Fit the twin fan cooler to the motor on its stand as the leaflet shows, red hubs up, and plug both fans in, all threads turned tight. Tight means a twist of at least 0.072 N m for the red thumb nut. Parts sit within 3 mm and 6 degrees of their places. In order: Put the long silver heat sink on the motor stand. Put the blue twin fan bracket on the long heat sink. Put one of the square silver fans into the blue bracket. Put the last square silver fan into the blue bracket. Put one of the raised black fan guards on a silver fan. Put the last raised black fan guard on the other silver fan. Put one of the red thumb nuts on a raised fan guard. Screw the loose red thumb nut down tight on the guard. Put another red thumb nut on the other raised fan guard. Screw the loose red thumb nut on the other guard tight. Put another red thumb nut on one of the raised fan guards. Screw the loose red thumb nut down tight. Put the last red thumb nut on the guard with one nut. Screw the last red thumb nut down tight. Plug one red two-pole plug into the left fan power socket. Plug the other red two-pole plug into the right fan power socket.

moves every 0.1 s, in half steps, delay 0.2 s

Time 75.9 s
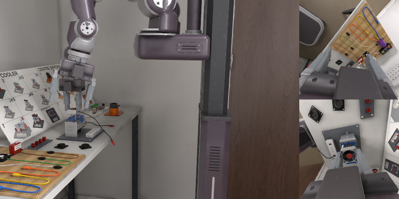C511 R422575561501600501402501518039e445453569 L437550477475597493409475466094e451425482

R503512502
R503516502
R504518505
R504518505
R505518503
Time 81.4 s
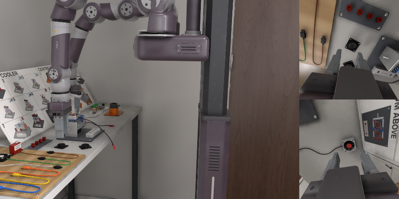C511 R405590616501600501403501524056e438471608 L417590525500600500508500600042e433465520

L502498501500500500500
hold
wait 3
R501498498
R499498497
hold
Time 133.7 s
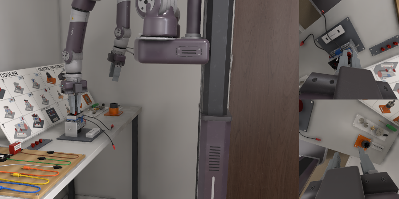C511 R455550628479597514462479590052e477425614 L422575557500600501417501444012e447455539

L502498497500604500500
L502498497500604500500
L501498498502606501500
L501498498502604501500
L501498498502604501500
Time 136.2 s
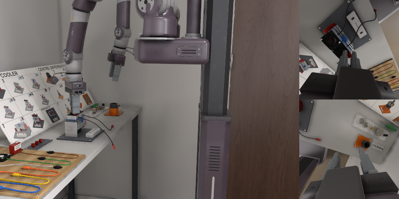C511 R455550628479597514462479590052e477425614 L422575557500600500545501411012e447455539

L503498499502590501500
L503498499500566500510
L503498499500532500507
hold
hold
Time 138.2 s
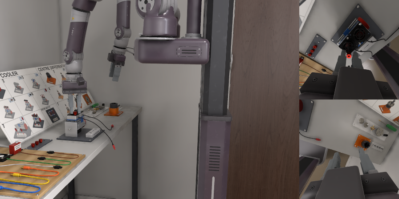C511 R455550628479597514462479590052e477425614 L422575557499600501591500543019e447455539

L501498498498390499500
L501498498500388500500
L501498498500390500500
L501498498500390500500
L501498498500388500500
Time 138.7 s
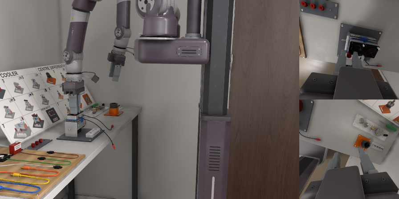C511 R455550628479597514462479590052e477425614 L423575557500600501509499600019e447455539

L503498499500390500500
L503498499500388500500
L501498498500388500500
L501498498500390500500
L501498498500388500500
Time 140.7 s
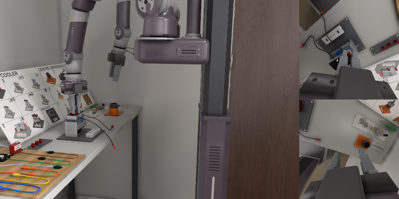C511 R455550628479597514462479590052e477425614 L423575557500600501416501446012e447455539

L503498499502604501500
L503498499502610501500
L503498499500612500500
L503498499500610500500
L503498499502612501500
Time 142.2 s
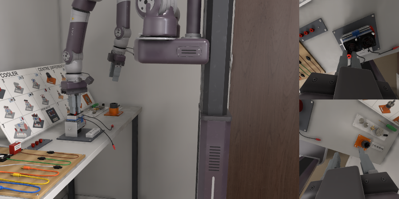C511 R455550628479597514462479590052e477425614 L422575557500600501576499565012e447455539

L504498498500610500500
L502498497500612500500
L502498497502610501500
L501498498502612501500
L503498499500614500500
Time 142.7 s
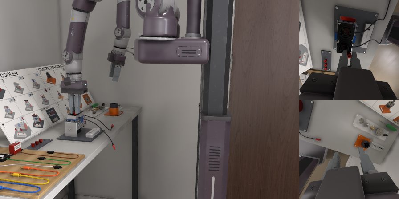C511 R455550628479597514462479590052e477425614 L422575557500600501595500468012e447455539

L503498499500608500500
L501498498500476500500
hold
hold
hold
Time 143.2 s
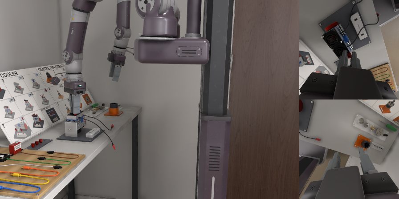C511 R455550628479597514462479590052e477425614 L423575557500600501572500430012e447456539

hold
L501498498502534501500
L501498498502564501510
L501498498500550500507
hold
hold
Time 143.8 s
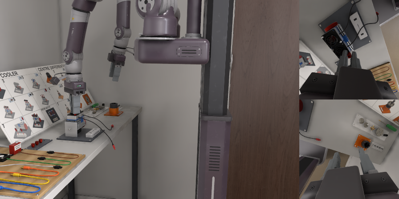C511 R455550628479597514462479590052e477425614 L423575557500600501556501417012e447456538

L502496497502500501500
L498478496502496504500
L491462492505492508503
L481470485508480510500
L471488479510470511500
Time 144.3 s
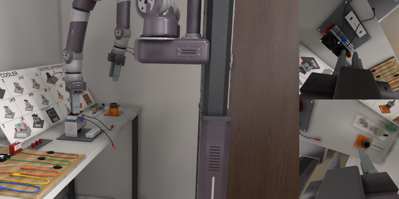C511 R455550628479597514462479590052e477425614 L422574557499600502550502413019e448454538

L463496476511466512500
L462498475510466514504
L463498476510466514500
L466498475513466513500
L463496476515466514500
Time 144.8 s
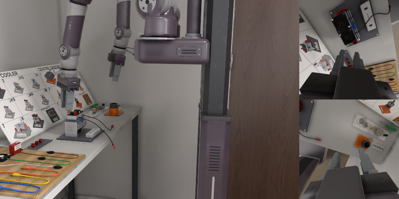C511 R455550628479597514462479590052e477425614 L414570552487599508569515430026e446450532

L463498473513466516500
L464502471512466510500
L465506473511466502500
Re501500498 L471516474507466493500e473518487
L478524476503466485500
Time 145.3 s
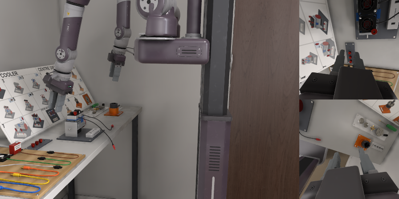C511 R456550628479597514462479590052e477425614 L404570545472595513585531457026e446452525

L481530478501468484500
L485534478499468483500
L487538480498468482500
L488538482497468479500
L488538482497468479500
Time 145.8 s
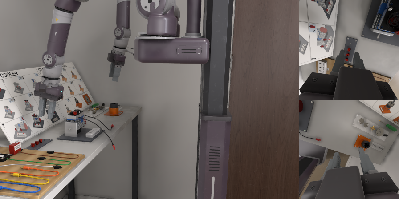C511 R455550628479597514462479590052e477425614 L397577539481598508597520487026e437459523

Re501500498 L487538484496470481500e462544499
L490530486495476485500
L495522490497482491500
L496510495499490497500
hold
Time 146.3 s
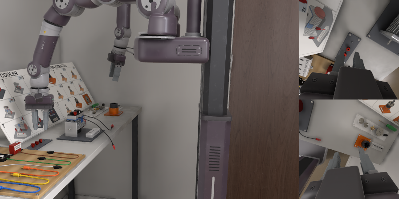C511 R455550628479597514462479590052e478425614 L394588535498600502599502514026e430471522

hold
hold
hold
L501498498
L501508498
L501526498
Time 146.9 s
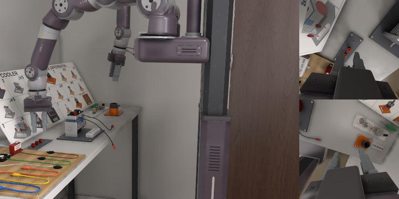C511 R455550628479597514462479590052e478425614 L393589535499600501598500519026e430474522

L503540499
L500540500
L500532500499500502500
L501514498
hold
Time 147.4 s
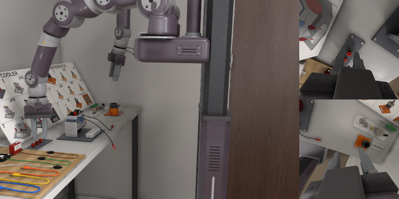C511 R455550628479597514462479590052e478425614 L393597535500600501598500519026e430481522

hold
L503498499500500500483
hold
hold
hold
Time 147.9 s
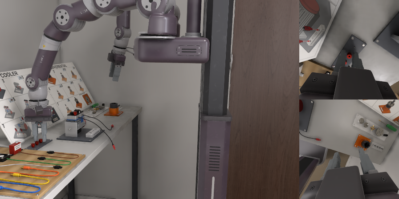C511 R456550628479597514462479590052e478425614 L393599535499600501598501519013e430483522

L501498498500500500496
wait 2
L502474501502496504500
L503450507503492509500
L508438517506484513500
L512436525508478517500
L515434529511474519500
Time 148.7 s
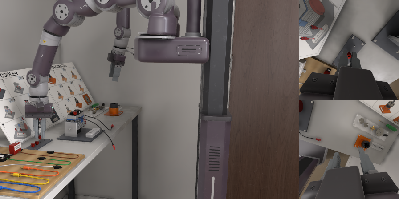C511 R455550628479597514462479590052e478425614 L393593535496600502598504522012e430477523

L515436529514474519500
L515438531515474517500
L517438535517474514500
L519446541517474511500
L524454544517478507500
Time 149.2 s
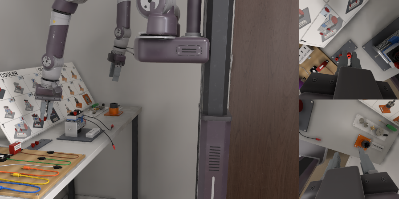C511 R455550628479597514462479590052e478425614 L396577543477597510588516544012e435457527

L529468550512480496500
L538486551504482483500
L542498556496484476500
L549504563493482474500
L552508567491480473500
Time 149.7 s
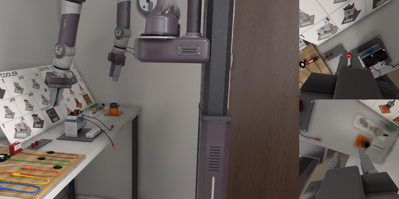C511 R456550628479597514462479590052e478425614 L403566555474596515576511564012e442448533

L553510566490480475500
L547510557490482479500
L535508542491486485500
L521504526497480491500
L510500511501460496500
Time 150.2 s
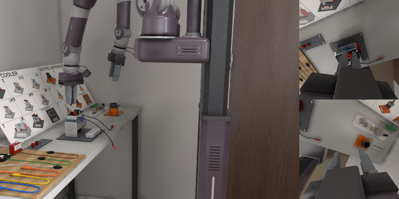C511 R456550628479597514462479590052e478425614 L416569573495600503565501576012e447453546

L503500499501440498500
L501498498500428500500
L501498498500426500500
L501498498500430500500
L501498498500448500500
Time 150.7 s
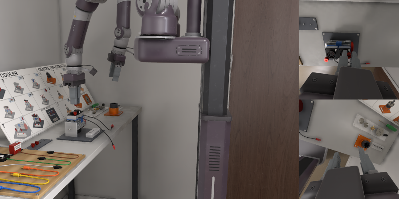C511 R455550628479597514462479590052e478425614 L418570576499600501528499596012e448456549

L501498498502474501500
hold
hold
hold
hold
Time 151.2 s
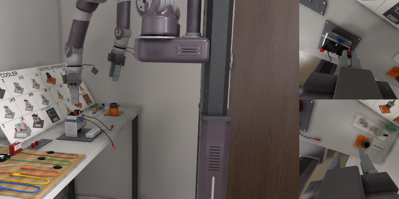C511 R455550628479597514462479590052e478425614 L418570576499600501490499599012e449456549

L501500498
L502504497
L504508498500500500490
L504510498
L501508498
L501508498
L501508498
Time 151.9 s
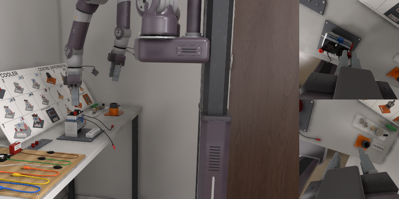C511 R455550628479597514462479590052e478425614 L418571576499600501490499600012e448457549

L502510497
L502508497
L501506498
L501506498
L501506498
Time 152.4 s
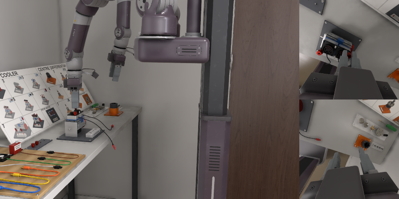C511 R455550628479597514462479590052e478425614 L418574576499600501490499600012e448460549

L501506498
L501508498
L501498498
hold
hold
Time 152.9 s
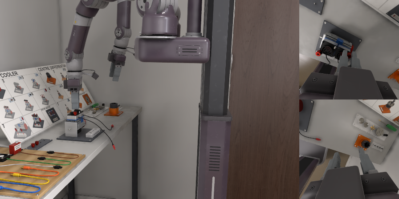C511 R456550628479597514462479590052e478425614 L418575576499600501490499600012e448461549

hold
hold
hold
L501498498500534500500
L501498498500570500500
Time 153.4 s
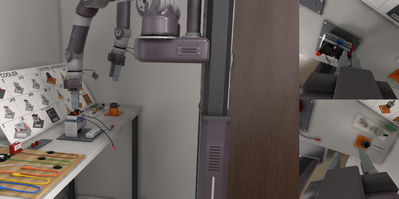C511 R455550628479597514462479590052e478425614 L418575576499600501490499600012e448460549

L501498498499588502500
L501498498499596502500
L501498498499602502500
L501498498500604500500
L501500498499602502500
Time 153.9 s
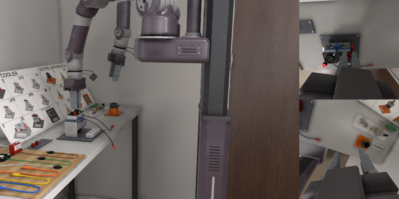C511 R455550628479597514462479590052e478425614 L418575576499600501549499587012e448460549

L501500498499602502500
L501498498500602500500
L501498498500602500500
L501498498499604502500
L501498498501602503500
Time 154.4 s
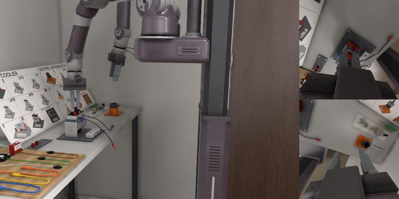C511 R456550628479597514462479590052e478425614 L418575576500600501600500510012e448461549

L501498498502602501500
L501500498500602500500
L501500498501602503500
L501498498501602503500
L501500498500602500500
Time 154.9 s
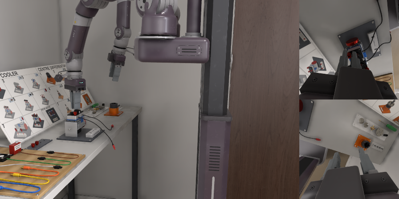C511 R456550628479597514462479590052e478425614 L418575576500600501564501423012e448461549

L501500498500600500500
L501498498501594503500
L501498498500582500510
L501498498500550500507
L502500497500512500500
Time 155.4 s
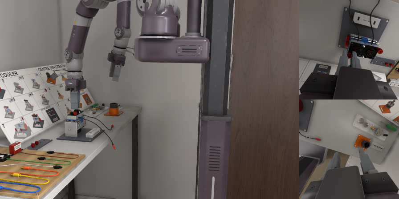C511 R456550628479597514462479590052e478425614 L418575576499600501477501403012e448461549

L502498497500468500500
L502496497500432500500
L501496498500410500500
L501498498500398500500
L501498498500394500500
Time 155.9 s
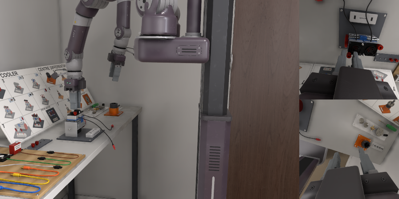C511 R455550628479597514462479590052e478425614 L418575576499600501480501402019e448461549

L501498498500396500500
L501498498500396500500
L502498497500396500500
L504498498502394501500
L503498499502394501500
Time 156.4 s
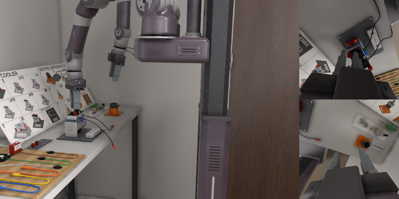C511 R455550628479597514462479590052e478425614 L418575576499600501569501428019e448461549

L501498498501396498500
L501498498501394498500
L501498498500396500500
L501498498500396500500
L502498497501396498500
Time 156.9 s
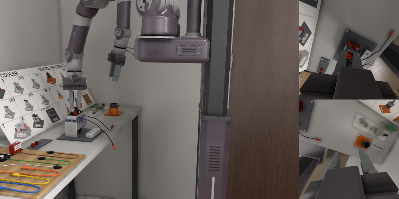C511 R455550628479597514462479590052e478425614 L418575577499600501598501518019e448461549

L502498497501396498500
L501498498500394500500
L501498498500394500500
L501498498500394500500
L501498498500396500500
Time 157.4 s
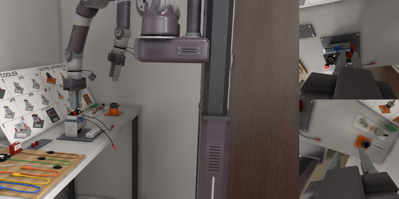C511 R455550628479597514462479590052e478425614 L418575576499600501541500591019e448461549

L501498498503396499500
L502498497503396499500
L502498497500394500500
L501498498500396500500
L503498499500396500500
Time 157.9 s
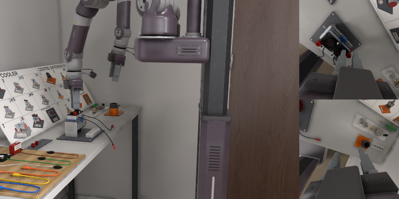C511 R455550628479597514462479590052e478425614 L418575576499600501447499585019e448461549

L501498498500396500500
L501498498500394500500
L501498498502398501500
L501498498502404501500
L501498498500418500500
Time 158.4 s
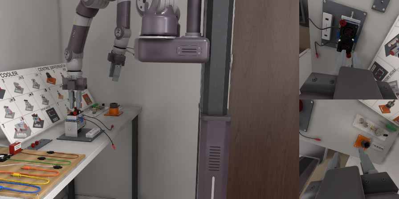C511 R455550628479597514462479590052e478425614 L418575576499600500400499503019e448461549

L501498498500452500500
L503498499500482500500
hold
hold
L502498497500500500491
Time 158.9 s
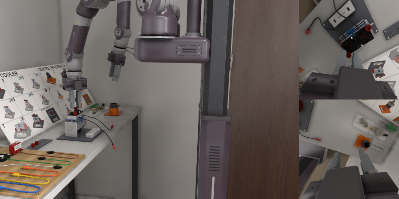C511 R455550628479597514462479590052e478425614 L418575577499600501415500447019e448461549

hold
hold
hold
L502498497502506501494
L502498497500536500494
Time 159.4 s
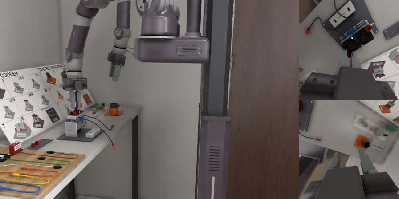C511 R455550628479597514462479590052e478425614 L418575577499600500415500447013e448461549

L502500497500568500494
L502500497500590500500
L502500497500600500500
L502500497500606500500
L502500497499604502500
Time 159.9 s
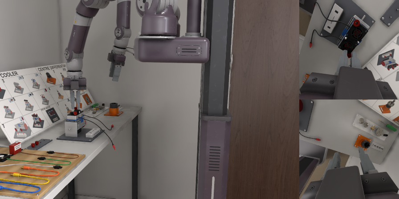C511 R455550628479597514462479590052e478425614 L418575577499600501401499487012e448461549

L502500497499606502500
L502500497500604500500
L502500497500604500500
L502500497500606500500
L502500497500606500500
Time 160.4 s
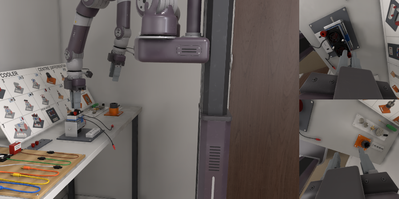C511 R455550628479597514462479590052e478425614 L418575577499600501434499575012e448461549

L502500497500604500500
L501500498500606500500
Re501500498 L501500498499604502500e495498504
L501498498501604503500
L501498498500604500500
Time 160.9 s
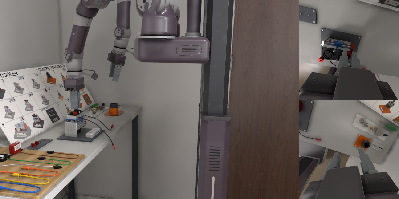C511 R455550628479597514462479590052e478425614 L418575576500600501527499596012e448461549

L501500498500604500500
L501500498500606500500
L501498498500606500500
L501498498500604500500
L501500498500604500500
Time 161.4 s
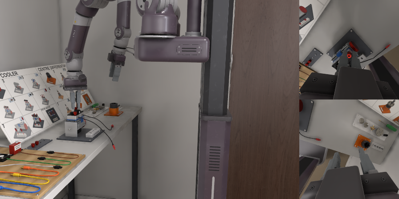C511 R456550628479597514462479590052e478425614 L418575576500600501595500531012e448460549

L502500497502604501500
L502498497501604503500
L501500498499604502500
L502500497499604502500
L502498497502606501500
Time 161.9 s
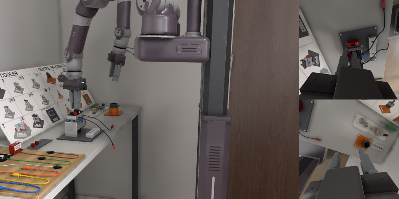C511 R455550628479597514462479590052e478425614 L418575576499600501579501438012e448460549

L502500497500606500500
L502500497500604500500
L502498497500596500500
L502498497500582500510
L502498497500550500507
